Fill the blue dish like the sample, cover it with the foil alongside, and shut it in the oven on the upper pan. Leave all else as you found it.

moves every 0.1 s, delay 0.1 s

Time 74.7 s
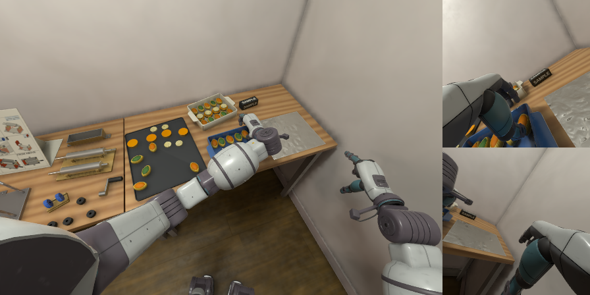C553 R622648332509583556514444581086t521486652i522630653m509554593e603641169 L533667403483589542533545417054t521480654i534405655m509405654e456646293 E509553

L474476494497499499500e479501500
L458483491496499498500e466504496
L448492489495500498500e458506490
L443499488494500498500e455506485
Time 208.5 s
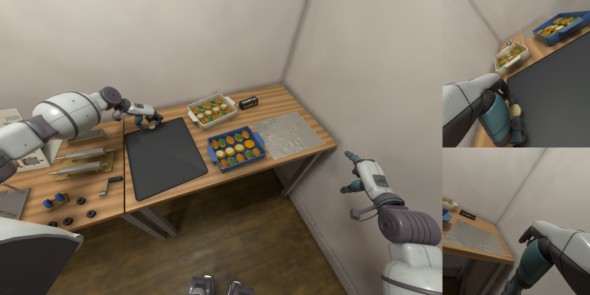C553 R622647332509583556514444581086t521486652i522630653m509554593e603641169 L406674414500600500416500446017t525469633i526417635m509446586e358585300 E509553

L538477492500489500500m500499500e490485495
L550491488499485500500
L554495489500483500500t500498499
L556498488500483499500i501504499m500500499
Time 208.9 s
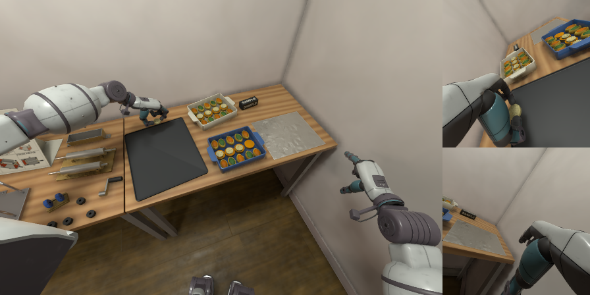C553 R622648332509583556514444581086t521486652i522630653m509554593e603641169 L420664411499600500425499434017t525469633i526417635m509445585e354578298 E509553

L556500488500483499500t500497499m500500498
L555501488500483499500m500500497
L555500488500483500500
L556500488500483500500
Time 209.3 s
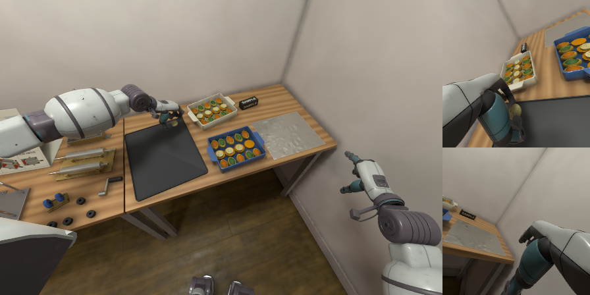C553 R622647332509583556514444581086t521486652i522630653m509554593e603641169 L443663406500600500443500418017t525468633i526417635m509445583e357581301 E509553

L556499489501483500500
L555501488500483500500e529525517
L555500489500483500500e534525519
L555500489500483501500e539527520
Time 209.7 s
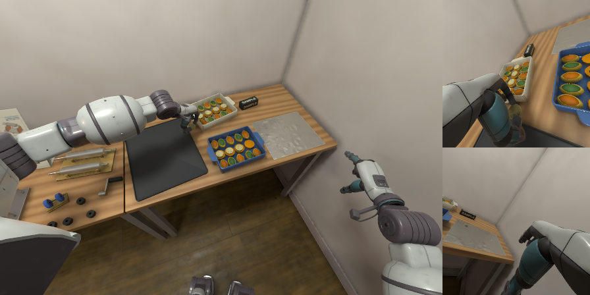C553 R622647332509583556514444581086t521486652i522630653m509554593e603641169 L467663401500600500465500406017t525468633i526417635m509445582e367591307 E509553

L556501488500483501500e544529520
L556502487500483501500e548528521
L556500488500483500500e552526520
L556501488500483501500e556525519
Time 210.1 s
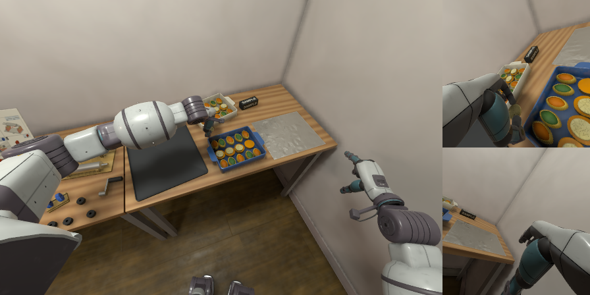C553 R622647332509583556514444581086t521486652i522630653m509554593e603641169 L490663397501600500489500401017t525468633i526417635m509445582e385603315 E509553

L556501488500483501500e561523517
L556502487500483501500e564522515
L556502488500483501500e566519513
L554506488500484501500e566517510
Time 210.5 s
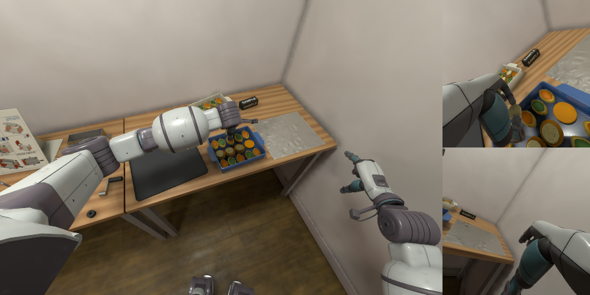C553 R622647332509583556514444581086t521486652i522630653m509554593e603641169 L513663392501600500514500401017t525468633i526417635m509445582e409613322 E509553

L550509489500485501500e563515505
L538512491499488501500e550512501
L526511493500491501500e535508499
L512506497
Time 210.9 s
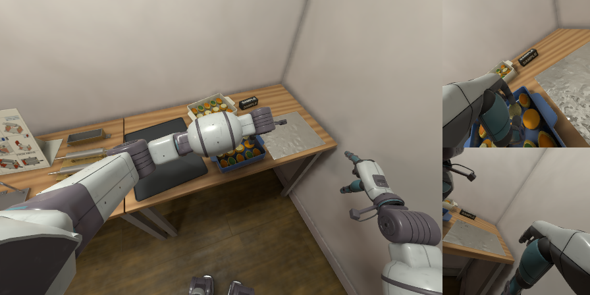C553 R621648332509583555514444581086t521486652i522630653m509554593e602641169 L533666388500600500535500406017t525468633i526417635m509445582e433619325 E509553

L504502499
hold
hold
L500507500
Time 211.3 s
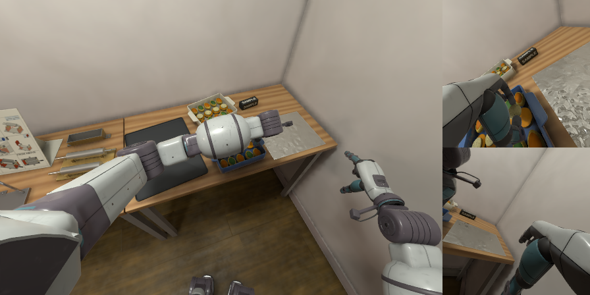C553 R622647332509583556514444581086t521486652i522630653m509554593e603641169 L537668387500600500538500408017t525468633i526417635m509445582e438620325 E509553

L500514500
L500517500
L500514500
L500513500
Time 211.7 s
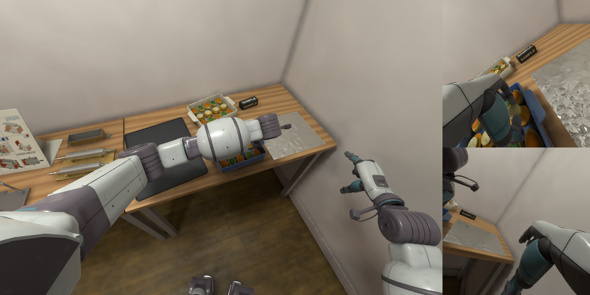C553 R621648332509583556514444581086t521486652i522630653m509554593e603641169 L536672387500600500538500408017t525468633i526417635m509445582e438621323 E509553

L500513500
hold
L500502500
hold
